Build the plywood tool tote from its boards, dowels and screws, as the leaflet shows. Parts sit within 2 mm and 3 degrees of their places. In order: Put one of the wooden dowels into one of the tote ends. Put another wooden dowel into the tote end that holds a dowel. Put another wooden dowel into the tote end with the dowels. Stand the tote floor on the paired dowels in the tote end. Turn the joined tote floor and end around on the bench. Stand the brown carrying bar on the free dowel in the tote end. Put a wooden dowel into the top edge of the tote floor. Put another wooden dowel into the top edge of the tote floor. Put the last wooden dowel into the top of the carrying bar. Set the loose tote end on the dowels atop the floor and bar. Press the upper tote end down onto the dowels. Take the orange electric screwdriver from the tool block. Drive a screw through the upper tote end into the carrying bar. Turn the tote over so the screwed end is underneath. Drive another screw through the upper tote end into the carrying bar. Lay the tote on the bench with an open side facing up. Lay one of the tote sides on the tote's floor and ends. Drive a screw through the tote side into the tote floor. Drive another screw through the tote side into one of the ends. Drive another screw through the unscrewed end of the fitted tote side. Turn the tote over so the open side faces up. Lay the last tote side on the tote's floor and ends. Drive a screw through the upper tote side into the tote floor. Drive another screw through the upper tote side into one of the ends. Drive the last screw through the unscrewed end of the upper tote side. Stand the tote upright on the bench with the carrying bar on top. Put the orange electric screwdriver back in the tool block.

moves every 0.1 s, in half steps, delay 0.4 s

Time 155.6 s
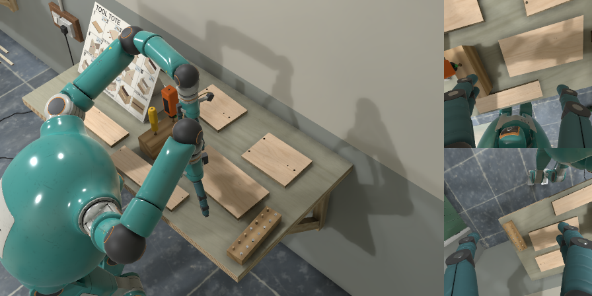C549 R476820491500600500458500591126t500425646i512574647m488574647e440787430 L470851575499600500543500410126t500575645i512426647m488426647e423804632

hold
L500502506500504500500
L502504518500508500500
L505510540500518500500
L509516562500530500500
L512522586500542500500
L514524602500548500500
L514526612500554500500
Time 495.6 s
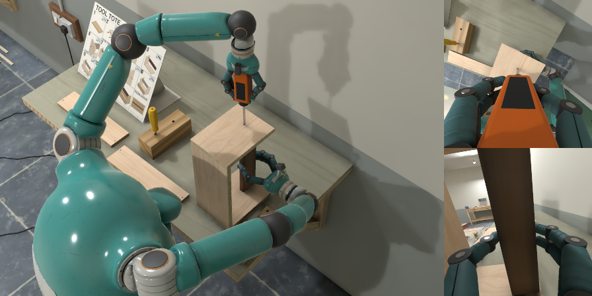C549 R517865551430498572571508570053t500463646i512533645m488534646e528820459 L511788552501600500593499462035t500526644i512474646m488474645e437743556

hold
L504532502
L504524502
L502508502
L500490502
L496468506
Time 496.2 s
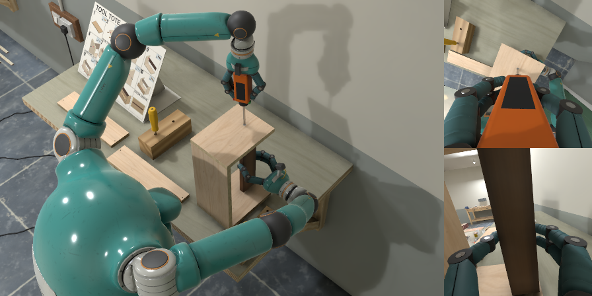C549 R517865551430498572571508570053t500463646i512533645m488534646e528820459 L511788551501600500593499462035t500526644i512474646m488474645e437743556

L486452512
L471458527
L455474545
L435488565
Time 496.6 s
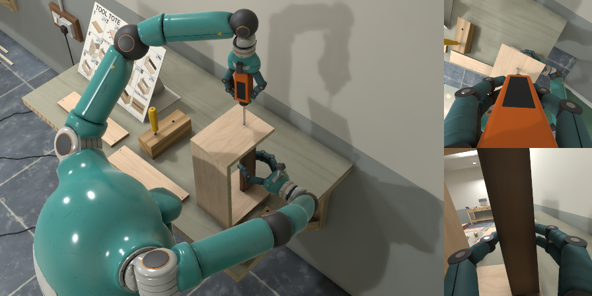C549 R517865551430498571571508570053t500463646i512532645m488534646e528819459 L511785552500600499592500461035t500526645i512474646m488474646e438744555

L422496578e425490550
L424500574
L435500559
L457502543
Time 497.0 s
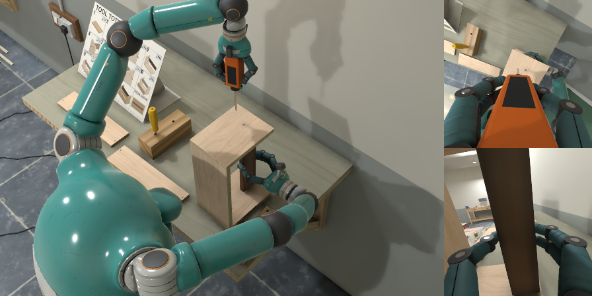C549 R517865551430498571571508570053t500463646i512532645m488534646e528819459 L501778561500600500592500460035t500526645i512474646m488474646e430742560

L477504526
L490504512
hold
hold
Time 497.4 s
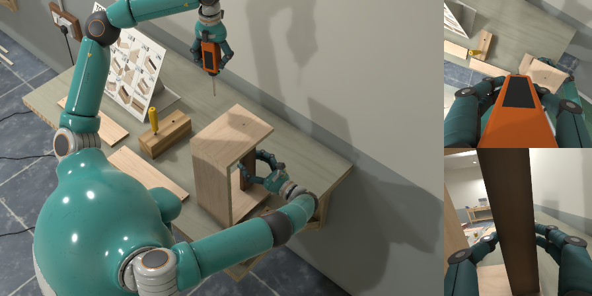C549 R517864551430498571571507570053t500463646i512532645m488534646e528819459 L487777574500600499592500460035t500526645i512474646m488474646e416742568

hold
hold
hold
L502502500
L502502500
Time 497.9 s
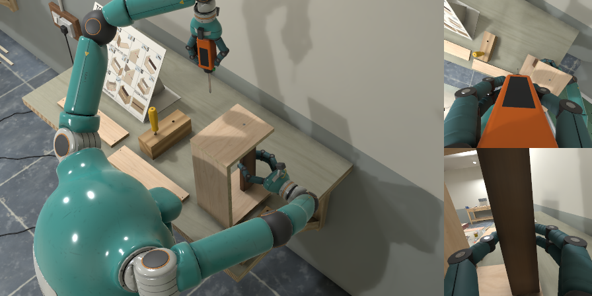C549 R517865551430498571571508570053t500463646i512532645m488534646e528820459 L486778576500600499592500460035t500526645i512474646m488474646e415742569

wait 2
R498492500 L500500500
R498482500502500498500
R500464500t500540486i500469488
R502448500504500496500
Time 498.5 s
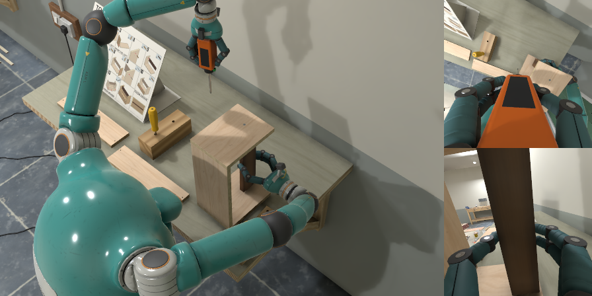C549 R517865551430498571571508570053t500463646i512532645m488534646e528820459 L486778576500600499592500460035t500526645i512474646m488474646e415742569

R502436500504500496500
R500428500502500498500
R500424500506500494500e506440490
R498424500512500488500i500470488m500463489e504442490
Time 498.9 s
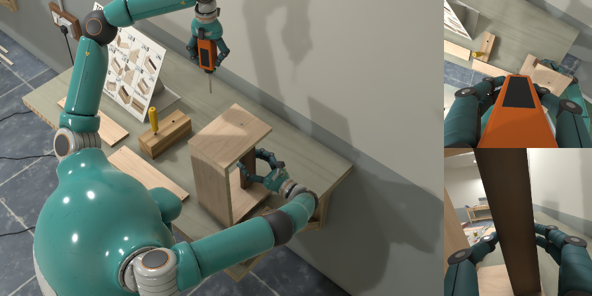C549 R517860551430499571571505570054t500462646i512532645m488535646e529814458 L486778576500600499592500460035t500526645i512474646m488474646e415742569

R498430500522500480500e504452486
R500438498529500471500e504464486
R502448498535500467500e504472486
R500458500539500465500
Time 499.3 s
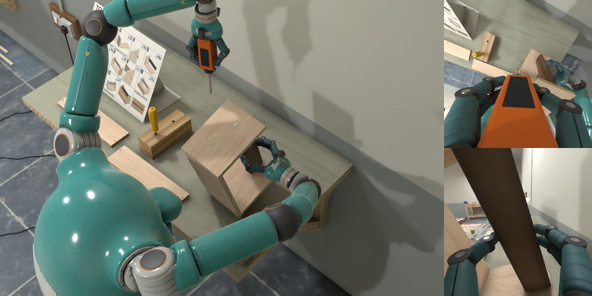C549 R517846552430500571571494570056t500462646i512532645m488538646e531801455 L486778576500600499592500460035t500526645i512474646m488474646e415742569

R498478498539500463500
R500486500539500463500
R500492500541500461500t500543485i500472490m500466490
R500500498541502461500
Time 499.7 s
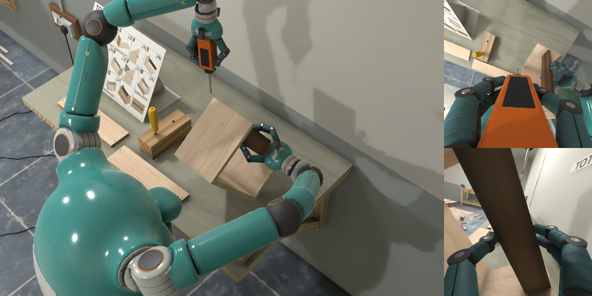C549 R518833552430500571565459564056t500462646i512531645m488537646e532796451 L487778576500600499592500460035t500526645i512474646m488474646e415742569

R500502498541502461500e504512494
R498506500541500461500
R496510502541500461500
R496510508539504463500
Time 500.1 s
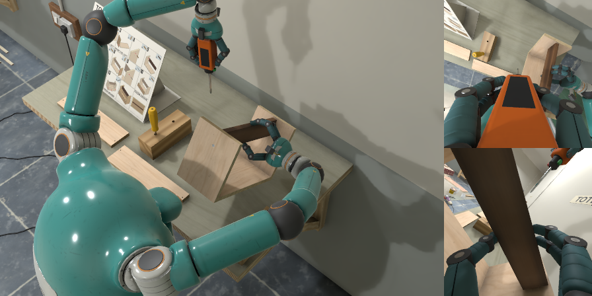C549 R517832552430500571545423545055t500461646i512530644m488536646e533798449 L487778576499600499592500460035t500526645i512474646m488474646e415742569

R492502522531512469500
R487494540524518478500e500500502
R483488552514524486500
R481484558504526494500
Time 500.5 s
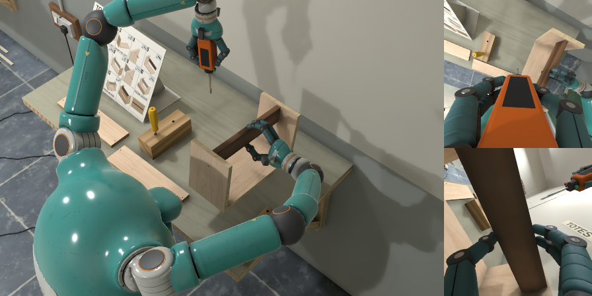C549 R517834552430500572517403517055t500460646i512529644m488535646e534802448 L487779576499600499592500460035t500526645i512474646m488474646e415742569

R487480546502520498500
R491486528500514500500t500545484i500475491m500470491
R496492512
R498494502
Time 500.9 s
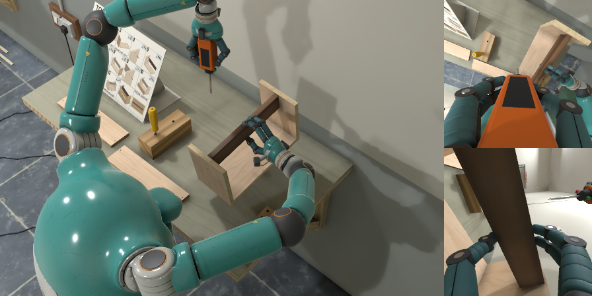C549 R515834562441500581502400502055t500460646i512529644m488534646e533802449 L487779576499600499592500460035t500526645i512474646m488474646e415742569

R498494498502500500500
hold
hold
hold
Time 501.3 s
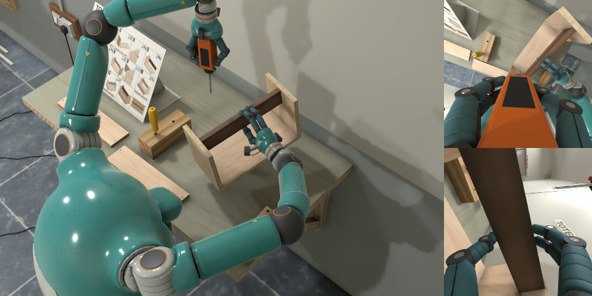C549 R514833568448501586502400502054t500460646i512529644m488533645e533802450 L487779576499600499592500460035t500526645i512474646m488474646e415742569

hold
B500500503
B502500515
B504500532
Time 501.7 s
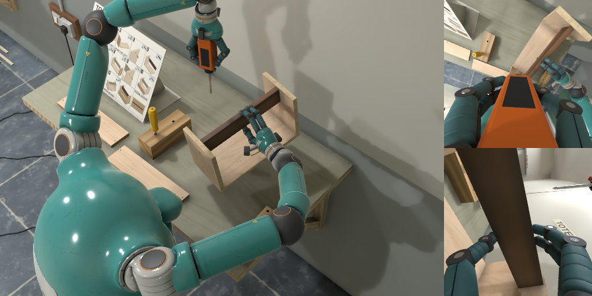C549 R514833568448501586502400502054t500460646i512529644m488533645e533803450 L487778576499600499592500460035t500526645i512474646m488474646e415742569

B505500549
R498496502 B506500559
Lt500464482m500530488 B507499562
B506499556
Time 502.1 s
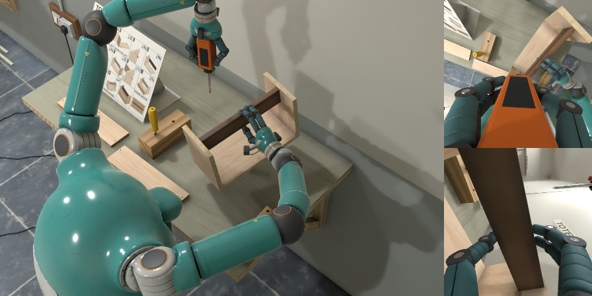C549 R512833570446501584502400502054t500460646i512529644m488533645e535803455 L484778578499600499593500463035t500526645i512474646m488474646e412742569

B504500545
B503500528
hold
hold
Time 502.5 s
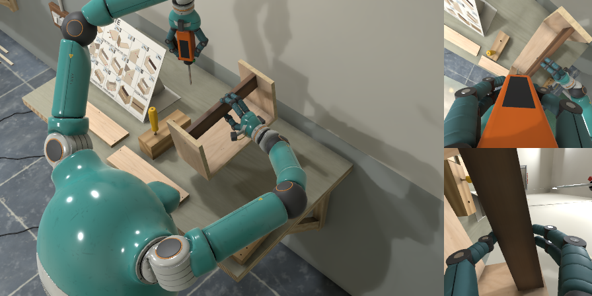C549 R495833586432501574502400502054t500460646i512529644m488533645e537803477 L466779589500600499598500479035t500526645i512474646m488474646e396742567

hold
hold
hold
hold
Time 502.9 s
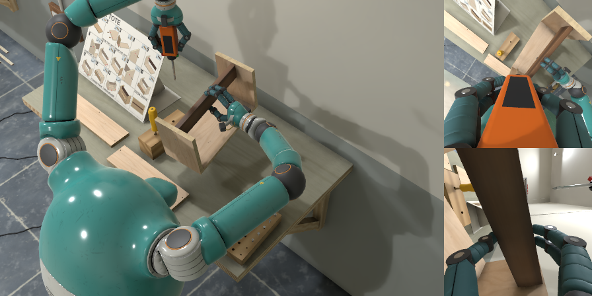C549 R487833591427500569502400502054t500460646i512529644m488533645e537803483 L458779592500600499599500486035t500526645i512474646m488474646e392742566

hold
hold
R500496498498500502500
hold
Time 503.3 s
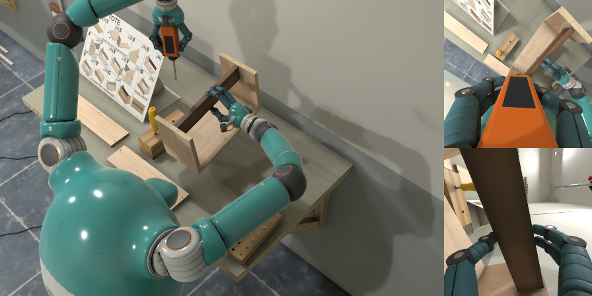C549 R488833591428501569501400502054t500460646i512529644m488533645e537803483 L459779592500600499599500486035t500526645i512474646m488474646e392742566

R500512500498500502500i500476492e512528498 L504514502498500502500e505524526
R502536502498500504500e532566495 L508536508496500504500e509560560
R504560502e546594497 L508558512e510592582
R502554500e548592495 L502556506e502602578
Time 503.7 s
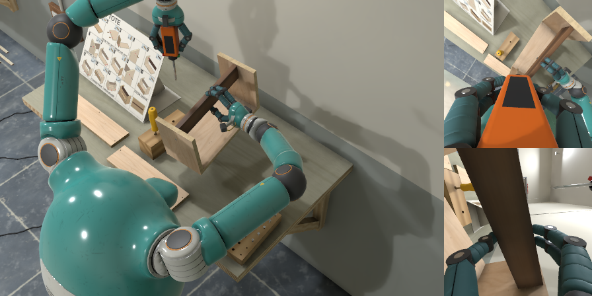C549 R488833591428501569502400503054t500460646i512529644m488533645e537803483 L459779592500600499599500486035t500526645i512474646m488474646e392742566

R500528498e540576495 L494538494e497590558
R496516494e532564497 L490526488e499566536
R494516494504500498500e528558497 L492522488502500498500e496546516
R498508496506500498500e526546497 L494514490502500498500e496534504
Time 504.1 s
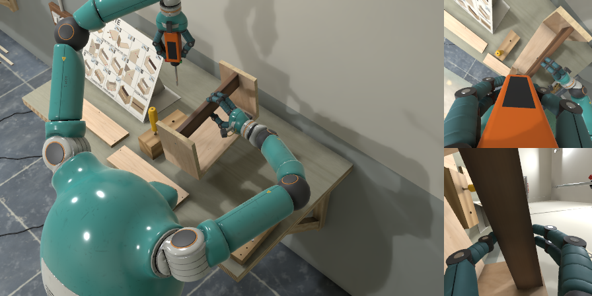C549 R488845591428501569504400507054t500459646i512529644m488533645e545821482 L461789594497600497599503486035t500526645i512474646m488474646e394760581

R498492498e520530498 L494502490502500498500e498524500
R498484498e508514498 L494492492502500498500e496508498
hold
R498494498502500500500
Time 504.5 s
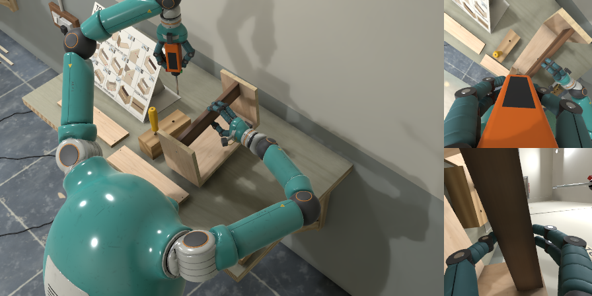C549 R488851591428501569503400505054t500460646i512529644m488533645e551833481 L460796593499600498599501486035t500526645i512474646m488474646e393771586

L502504500
hold
hold
hold
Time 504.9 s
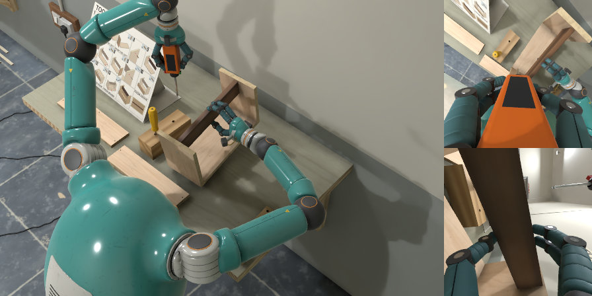C549 R488850591428500569502400503054t500460646i512529644m488533645e552835481 L459795592500600499599500486035t500526645i512474646m488474646e393772586

hold
hold
hold
hold
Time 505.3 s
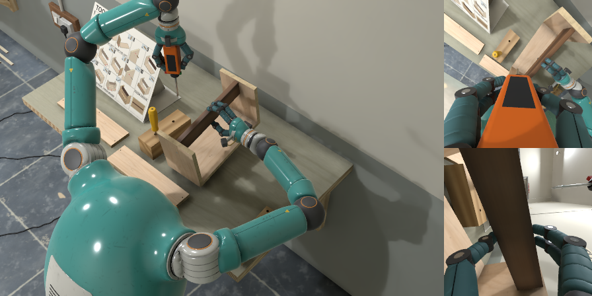C549 R488850591428500569502400503054t500460646i512529644m488533645e552835481 L459796592500600499599500486035t500526645i512474646m488474646e393772586

hold
R502498496502500500500
R506500494504500498500t500545483i500476493
R510508494504500498500
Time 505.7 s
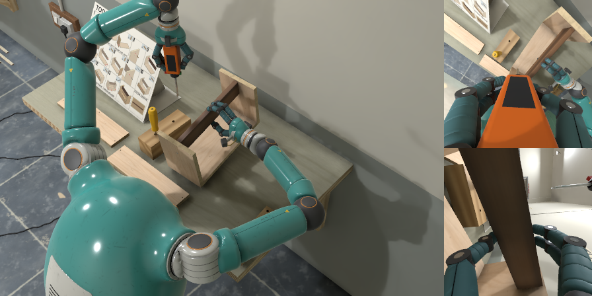C549 R488850591428500569502400503054t500460646i512529644m488533645e552835481 L459796592500600499599500486035t500526645i512474646m488474646e393772586

R508514494504500498500
R506524496
R504528496502500500500
R502528498
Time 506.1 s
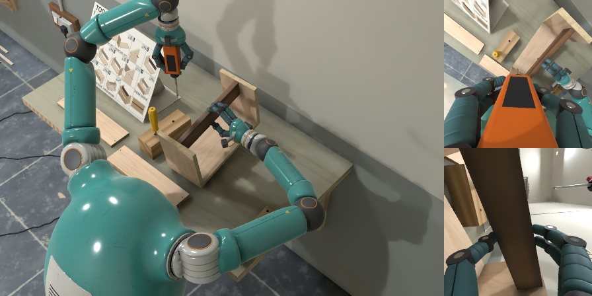C549 R488851590428500569501400501054t500460646i512529644m488533645e553836480 L459796592500600499599500486035t500526645i512474646m488474646e393772586

R500528498
R500518498
R498512498504500498500t500543484i500473491m500472491
R498508498
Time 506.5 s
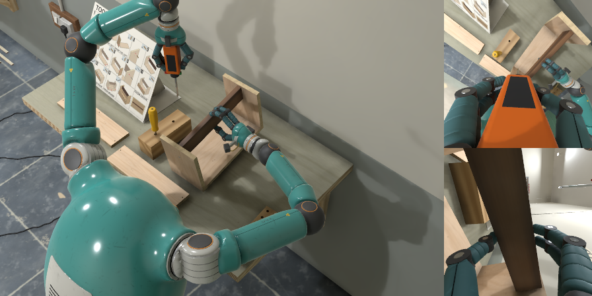C549 R490857590428500569500400501054t500461646i512530645m488533645e552840480 L459796592500600499599500486035t500526645i512474646m488474646e393772586

R498504498
hold
hold
R500500500
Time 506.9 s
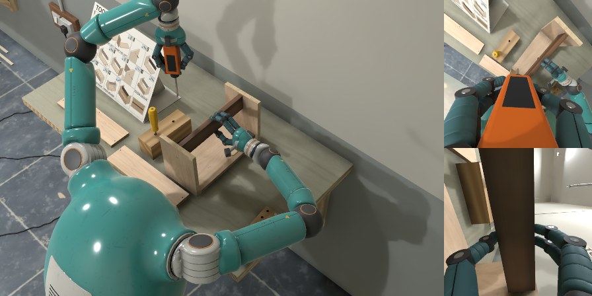C549 R490861589428500569501400501053t500461646i512531645m488532646e552843480 L459796592500600499599500486035t500526645i512474646m488474646e393772586

hold
hold
R500496500500500502500
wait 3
R500500498504500496500t500527494i500482496m500482496
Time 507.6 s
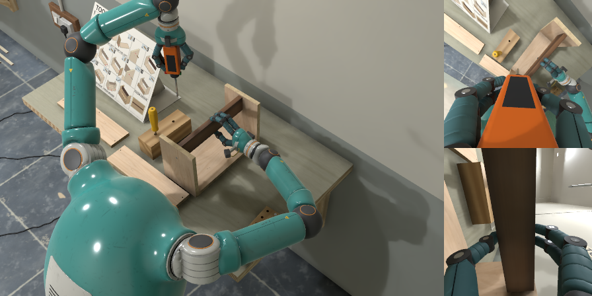C549 R490861589427500569501400501053t500462646i512532645m488532646e551843480 L459796592500600499599500486035t500526645i512474646m488474646e393772586

R500502498504500494500t500505500i500497500m500497500
Rt500499500i500501500m500501500
Rt500498500i500502500m500502500
R500502500502500498500t500497500i500503500m500503500
R500502500t500495500i500507500m500508500
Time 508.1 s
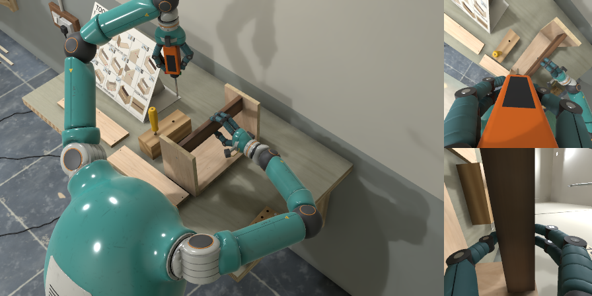C549 R490861589427500569501400501054t500461646i512532645m488533646e552843480 L459796592500600499599500486035t500526645i512474646m488474646e393772586

Rt500490499i500514500m500512500
Rt500494500i500511501
Rt500497500
Rm500503500
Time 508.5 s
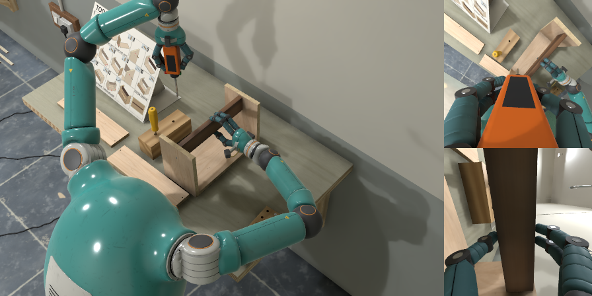C549 R490862589427500569499400500061t500458646i512536646m488536646e551843480 L459796592500600499599500486035t500526645i512474646m488474646e393772586

hold
hold
R502500498
R506500494
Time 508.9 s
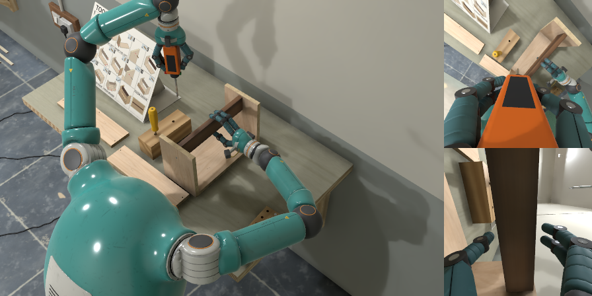C549 R490862589427500569499400500079t500451646i512548647m488547646e551843480 L459796592500600499599500486035t500526645i512474646m488474646e393772586

R512500490
R520500482
R527500475
R529500473
R525500475
R518500484
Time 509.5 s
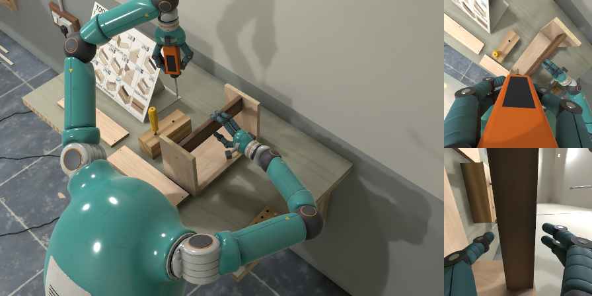C549 R492862588427500569499400500079t500451646i512548647m488547646e553843477 L459796592500600499599500486035t500526645i512474646m488474646e393772586

R510498490
hold
hold
R500500500
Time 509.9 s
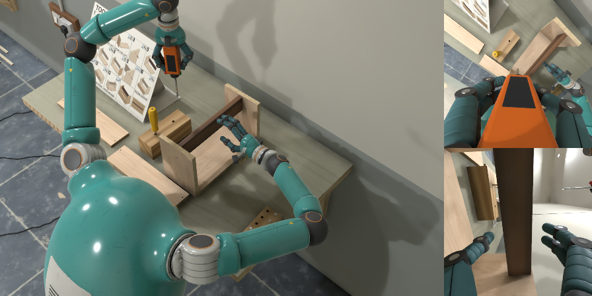C549 R497862582427500569499400500079t500451646i512548647m488547646e555842472 L459796592500600499599500486035t500526645i512474646m488474646e393772586

hold
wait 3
R498498502
hold
hold
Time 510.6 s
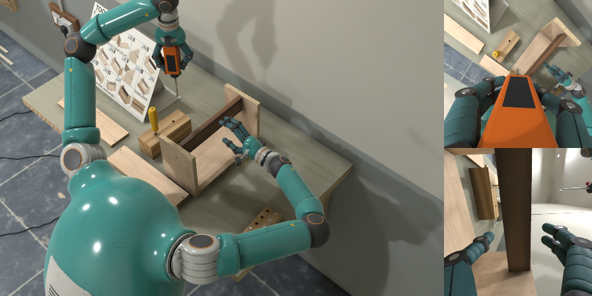C549 R498862581427500569499400500079t500451646i512548647m488547646e556842471 L459796592500600499599500486035t500526645i512474646m488474646e393772586

hold
R502498494504496498500t500507500i500493500m500492501 L498498500
R506496488508490494500t500513500i500488500m500487501 L498502502
R510490480516482486500i500488500m500488500 L496506504
R511484472522472480500t500511500i500488500m500488500 L496508506500498500500
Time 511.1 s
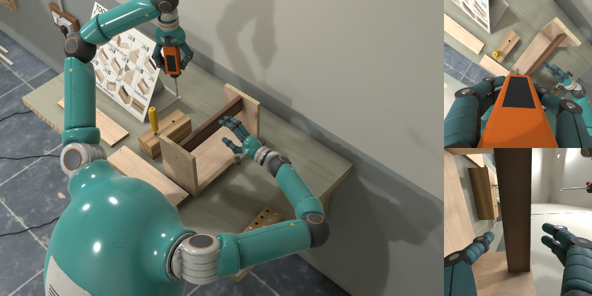C549 R498862582427500569499400500079t500451646i512548647m488547646e555842472 L459796592500600499599500486035t500526645i512474646m488474646e393772586

R513480462527464475500t500504499i500497499m500497499 L494512510502498498500
R515476458533458473500t500516497i500487498m500487498 L492516514502498498500
R517476456535456471500t500503500i500498500m500498500 L490522516502496498500
R515476456533456469500t500516496i500487498m500487498 L490526518
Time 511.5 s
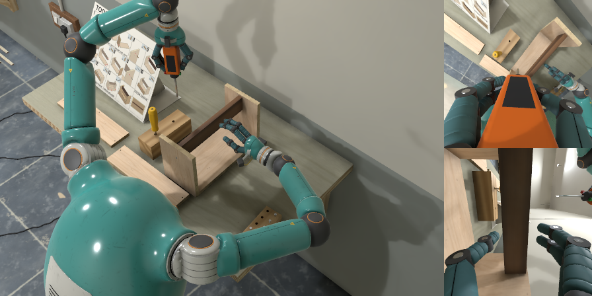C549 R499860578421500561492401491056t500463646i512537647m488536647e556839472 L458797592499600499599500486035t500526645i512474646m488474646e392773586

R515474456533456469500t500496501i500501501m500502501 L488528520502496498500
R511474460533456469500i500502501 L489530524502494498500
R507474470533456467500 L487534526502494498500
R502474480531458465500 L487538526502494498500
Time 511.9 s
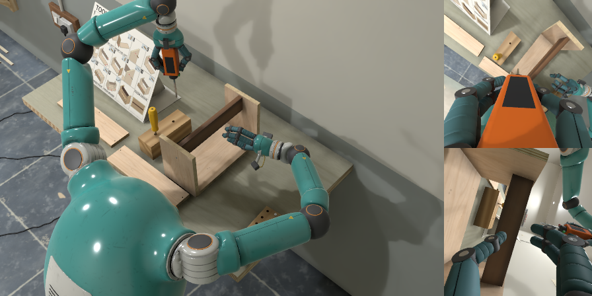C549 R502855569407507535479409464038t500473645i512528646m488527646e555833476 L457802595501600501599499489035t500526645i512474646m488474646e389776588

R494476490529460463500 L485538526502494498500
R490478500529460461500 L485538528502494498500e472514503
R488478506529462459500 L485536528502494498500
R486478506529462459500e461438537 L485536526504494498500
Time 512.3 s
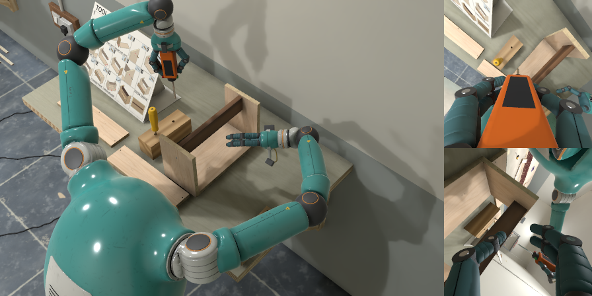C549 R504850560404525508476427436041t500470645i512528647m488528647e551825484 L454809601502600502600498492035t500526645i512474646m488474646e384780590

R486478506529462459500e461438531 L487538526504494496500
R484480506529464459500e463440529 L487538526502494496500
R484480508529462459500 L485536526502494498500
R482480512529460461500 L485536526502494498500
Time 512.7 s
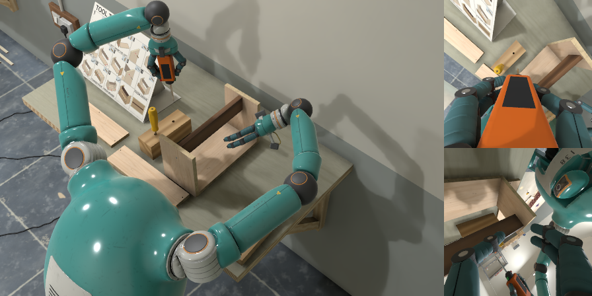C549 R503845560416553489479450416042t500470645i512529647m488529647e544813493 L451818607504600504600497497035t500526645i512474646m488474646e378784591

R479482524527458465500 L487538528502494498500
R475482535527456469500 L485538528502494498500
R473486545525452471500 L485538528504494498500
R471486549525450473500 L487536526504494498500
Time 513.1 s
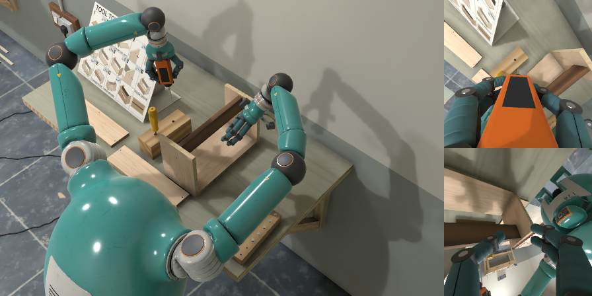C549 R500842562440578482494474404042t500470645i512529647m488529647e535801499 L448826613505600506600495501035t500526645i512474646m488474646e374788592

R467488553525448475500 L487534524502494498500
R469488553525448475500 L486532522502494498500
R469488553523450476500 L488530522502496498500
R471492549524452478500 L490526520502496498500
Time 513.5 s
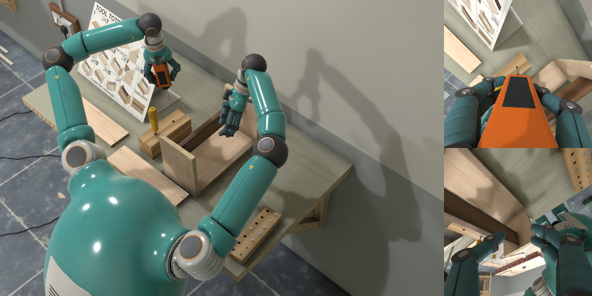C549 R495838570466593483524491403042t500470645i512529647m488529647e520795508 L445835619507599508600493506035t500526645i512474646m488474646e370791593

R475504541520460480500 L492522516502496498500
R485516530516470486500 L492518512
R490526518510480492500 L494514510502498498500
R496532508506490496500 L496510508
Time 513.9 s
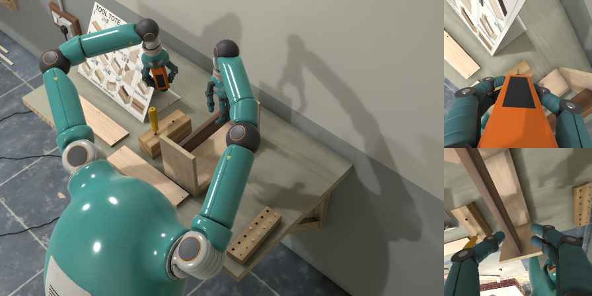C549 R490836581489599491558499419042t500470645i512529647m488529647e504793515 L442842624508599510599491509035t500526645i512474646m488474646e368794593

R498526502 L498504506
R500516500 L498502504500498500500
R500508500
hold
